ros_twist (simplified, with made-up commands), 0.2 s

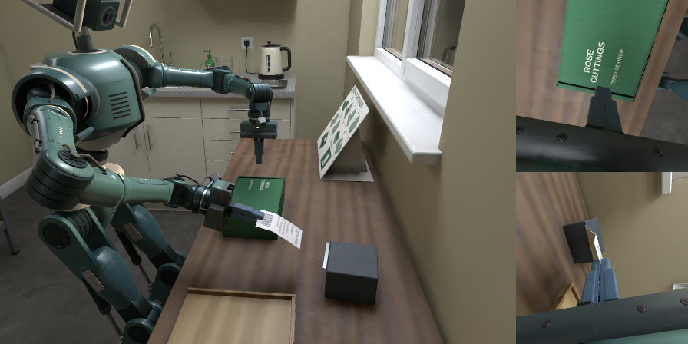R 521 -253 152, 97 -5 -25, 25 -1 97, 0. L 480 101 149, 0 -13 -99, -100 2 0, 0. Base. Camera 619 -1022 618, -12 90 -41, 99 12 -2

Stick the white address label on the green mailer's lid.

right_twist: {linear: {x: -0.182, y: 0.129, z: -0.006}, angular: {x: 0.00, y: -0.02, z: 0.11}}
right_gripper: {position: 0.000}
left_twist: {linear: {x: 0.000, y: 0.000, z: 0.000}, angular: {x: 0.00, y: 0.00, z: 0.00}}
left_gripper: {position: 0.000}
cmd_vel: {linear: {x: 0.000, y: 0.000}, angular: {z: 0.00}}
